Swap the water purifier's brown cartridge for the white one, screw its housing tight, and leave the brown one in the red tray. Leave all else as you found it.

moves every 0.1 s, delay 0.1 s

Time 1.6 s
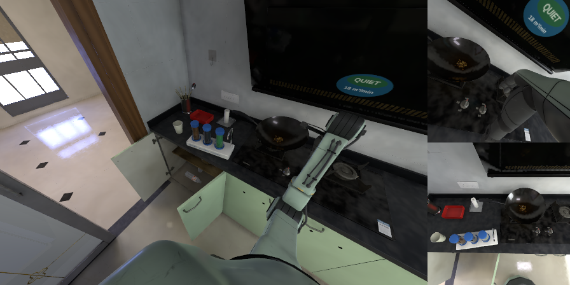C544 R617622354500600500575500567115t519487648i527625649m505626650r484626645e565634293

hold
hold
B504500504
B511500514
B520500525
R501502503 B529501535
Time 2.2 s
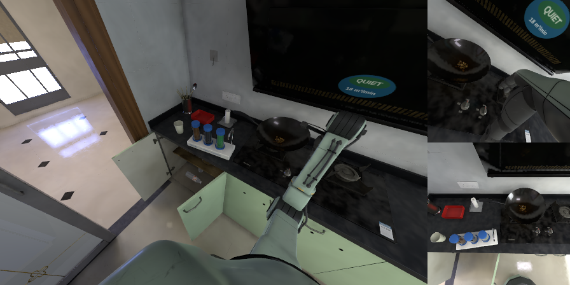C544 R617621354500600500575500567115t519487648i527625649m505626650r484626645e565634294

R500501503 B537501545
B542502551
B546502557
R499500501 B549503559
B551503560
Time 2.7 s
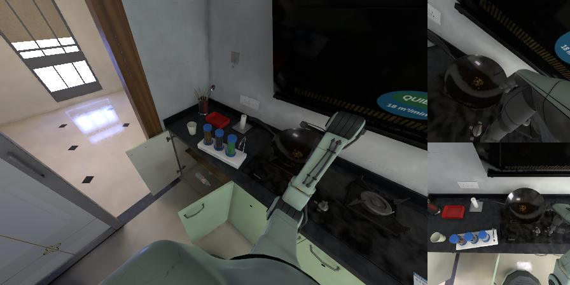C544 R617621355500600500575500567115t519487648i527625649m505626650r484626645e565634294

B550503559
B546503555
B542502550
B536502542
B529501535
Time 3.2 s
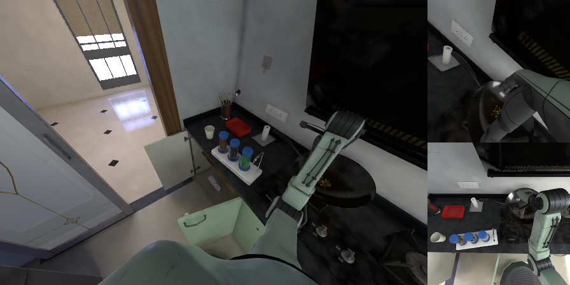C544 R617622354500600500575500567115t519487648i527625649m505626650r484626645e564634293

R500499499 B520501523
R500499498 B511501513
R500498497 B504500507
B503500512
B505501525
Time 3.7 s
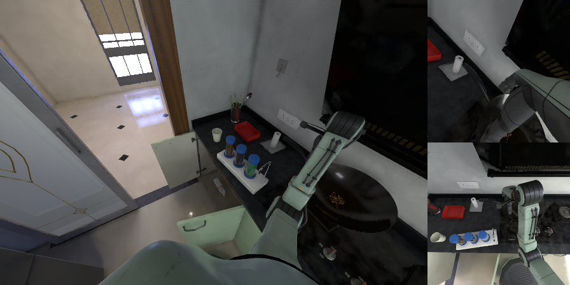C544 R617621354500600500575500567115t519487648i527625649m505626650r484626645e565634293

R499501502 B508501538
R499502503 B511501547
B513501553
B513501555
B513501553
